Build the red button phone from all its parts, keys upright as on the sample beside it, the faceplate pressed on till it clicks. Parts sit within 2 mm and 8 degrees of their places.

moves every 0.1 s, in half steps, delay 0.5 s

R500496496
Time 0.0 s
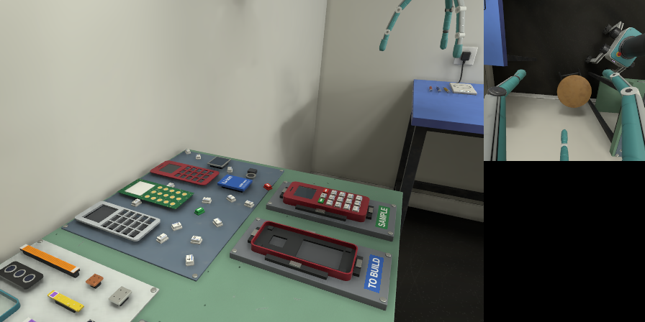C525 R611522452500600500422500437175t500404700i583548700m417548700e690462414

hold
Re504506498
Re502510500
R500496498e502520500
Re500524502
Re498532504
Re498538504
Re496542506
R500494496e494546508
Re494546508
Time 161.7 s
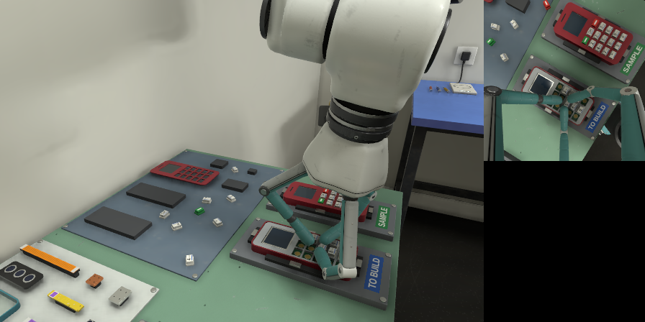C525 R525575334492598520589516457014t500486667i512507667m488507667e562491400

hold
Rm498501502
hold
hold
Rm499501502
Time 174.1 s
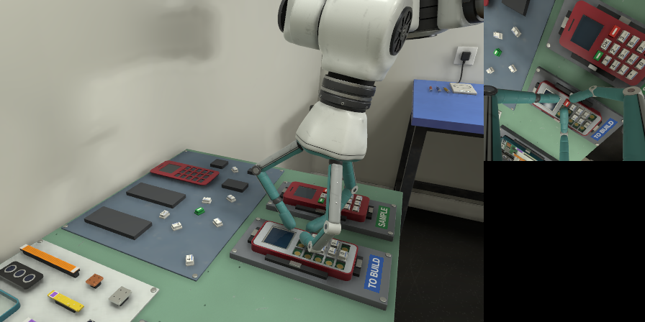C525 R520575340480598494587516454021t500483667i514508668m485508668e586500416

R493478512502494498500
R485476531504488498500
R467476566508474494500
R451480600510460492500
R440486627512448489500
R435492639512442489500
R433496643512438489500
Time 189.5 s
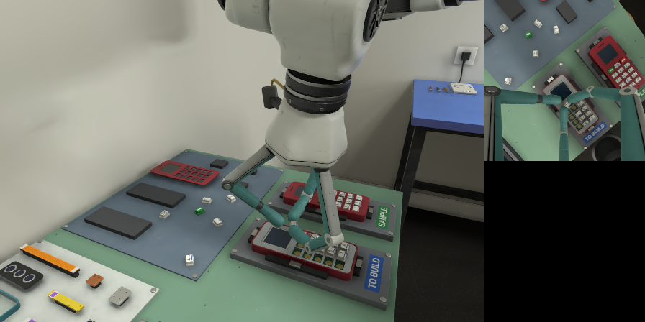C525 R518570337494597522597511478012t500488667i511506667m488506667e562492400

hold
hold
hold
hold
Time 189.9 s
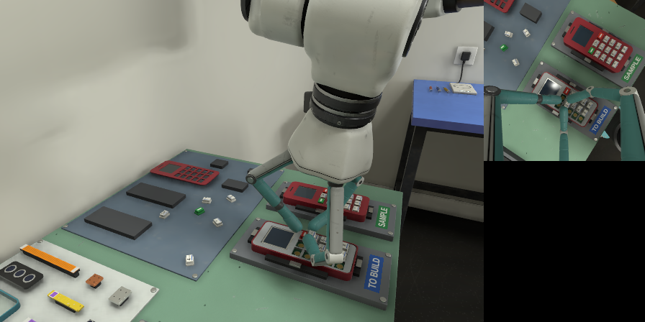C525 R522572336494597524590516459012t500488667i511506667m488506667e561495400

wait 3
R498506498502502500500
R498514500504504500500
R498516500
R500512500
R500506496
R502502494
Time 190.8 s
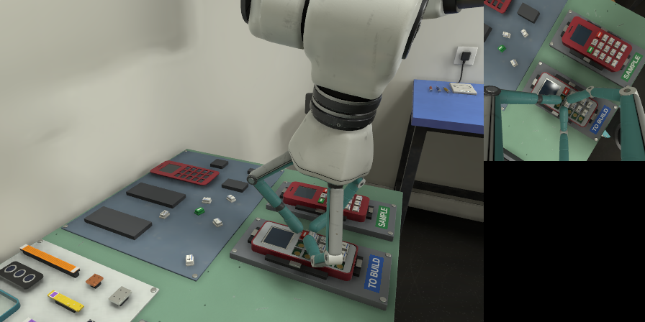C525 R522572336494597524589516458012t500488667i511506667m488506667e561495400

R502502492498500500500
R502500492496500500500
R502502494492500502500
R502502496492500504500
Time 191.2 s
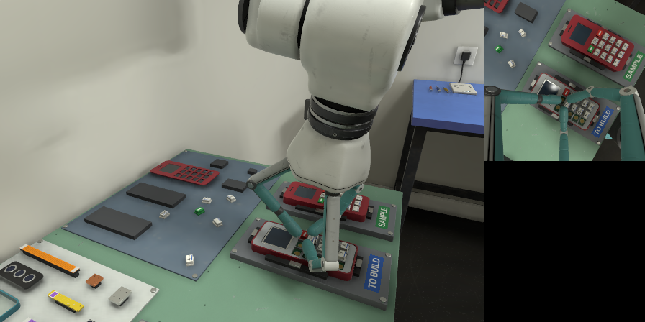C525 R522574337495597525589516457012t500488667i511506667m488506667e561496399

hold
R500500498496500502500
Rt500499500i499501499m501501499
Rt500497501i502502500m499502500
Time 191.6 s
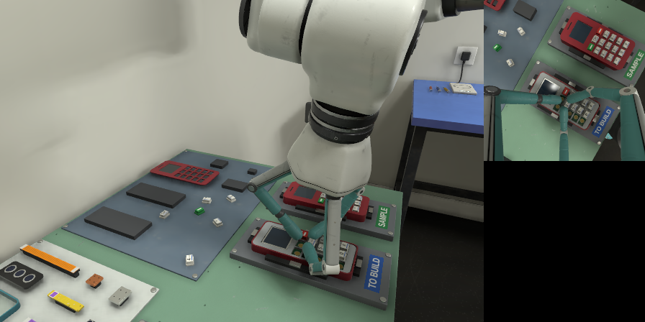C525 R522575336495597524589516457012t500488667i511506667m488506667e561497399

R500498498t500496501i503503500m497503501
Rm497502501
Rt500498500
Ri501500500m498501501
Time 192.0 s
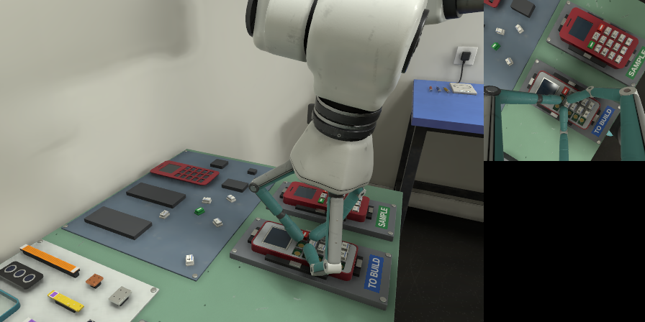C525 R522575336493598521588516456012t500488667i511506667m488506667e563497401

hold
hold
hold
Rm498501501
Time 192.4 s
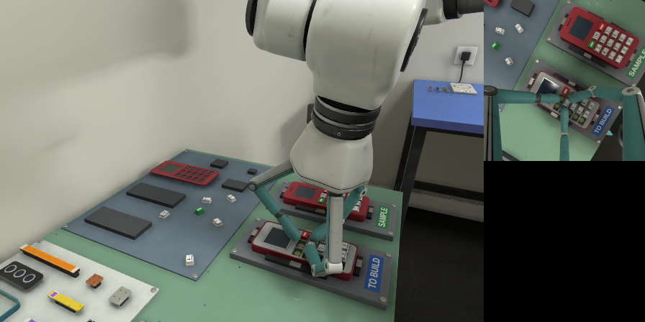C525 R522575336493598521588516456021t500483667i515508667m486508667e563497401

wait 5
R500492498
R498486498m499501501
R486478503500500500500
R469476512498500500500m501500500
R433476527494500498500
R400480543490500496500
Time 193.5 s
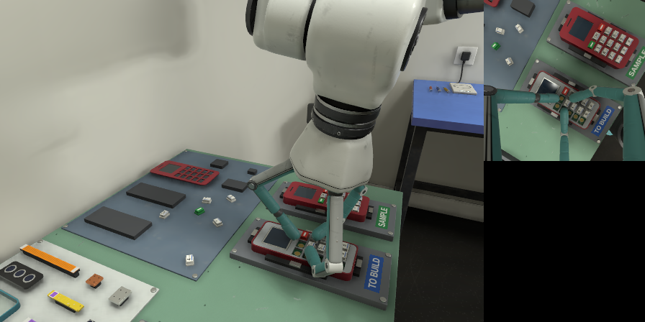C525 R522575336493598521588515456022t500483667i515508667m484509668e563497401

R376486554486498495500
R365494560486498495500
R361500561484498495500
R359504561486500497500
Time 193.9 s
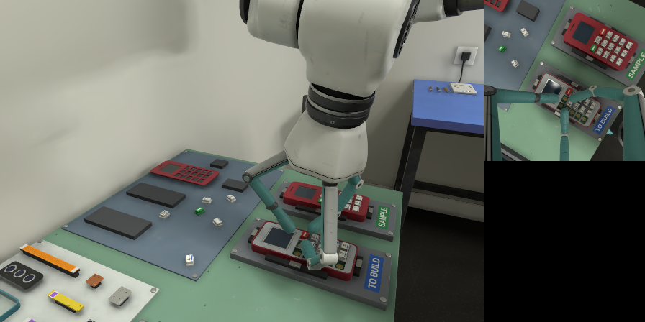C525 R518572337493598520588515456022t500483667i515508667m485509668e563496402

R361508561486500497500
R365512560486500497500
R378518554486500499500
R400522545488500499500
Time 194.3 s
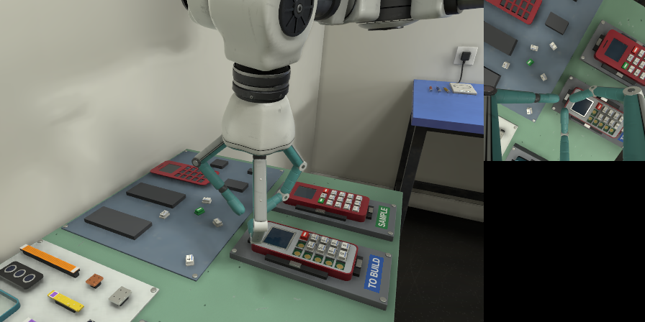C525 R496571347497599511589507455021t500483667i515508667m485509668e563495401

R429524531
R457520518
R478514507
R490506502
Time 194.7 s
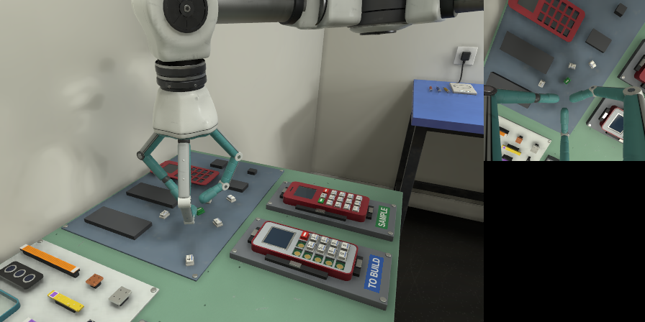C525 R478572355500600504589502455021t500483667i515508667m485509668e556497394

hold
R500500498500500500500
R500498498
hold
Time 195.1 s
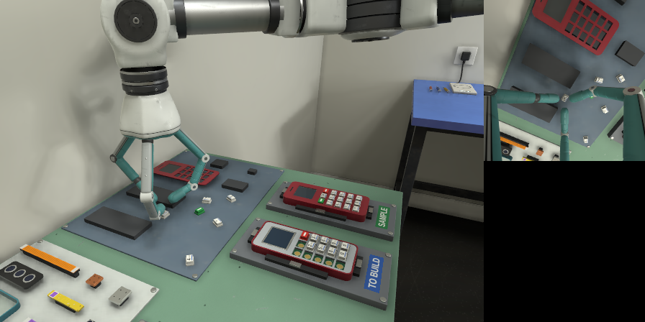C525 R469576359501600500589500455021t500483667i515508667m485509668e552499389

hold
hold
hold
R500508498
R500518498
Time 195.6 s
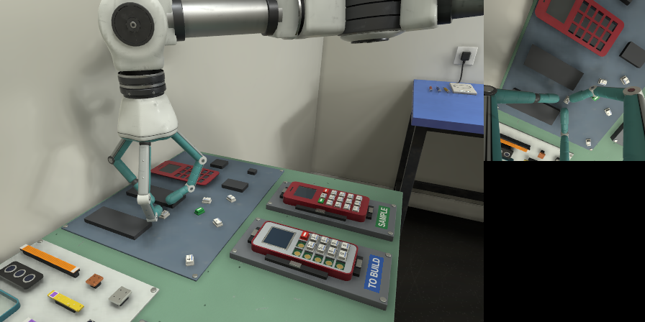C525 R468576359500600500589500455021t500483667i515508667m485509668e552499388

R500520498
R500516498t500503500i498499500m503498499
R502508498t500505500i496498500m505497499
Rt500505500i496498500
Rt500504500i496498500m504498500
Rt500501499i498499499m502499499
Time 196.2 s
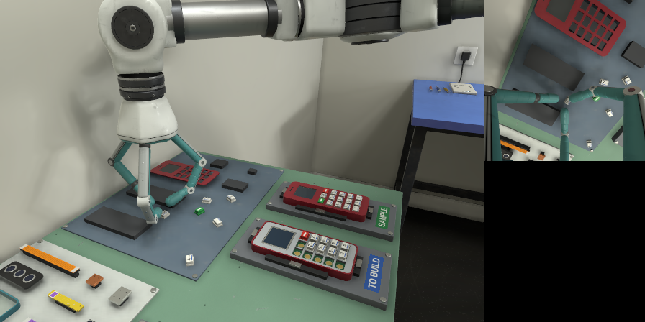C525 R468578359500600500589500455021t500483667i515508667m485509668e552500388

hold
hold
hold
R502492498
